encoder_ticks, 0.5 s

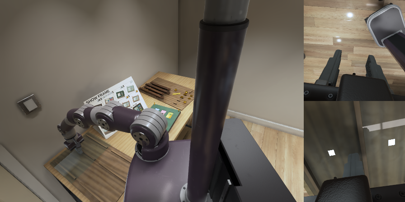R joints 28 89 7 35 1 49 7, 541 -442 44, 1 1 -100, -58 -82 -1, 0. L joints 17 0 24 125 0 31 -59, 316 268 321, 1 1 -100, -67 -74 -1, 50. Torso joints 845. Base. Camera 26 200 870, 3 -80 -60, -100 3 -9
2367,3064,2127,2441,2057,2605,2126,0,2245,2043,2326,3468,2044,2397,1378,50,845,0,0,2048

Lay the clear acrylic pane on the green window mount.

2370,3104,2109,2410,2056,2612,2124,0,2245,2043,2326,3468,2043,2397,1379,50,845,0,0,2048
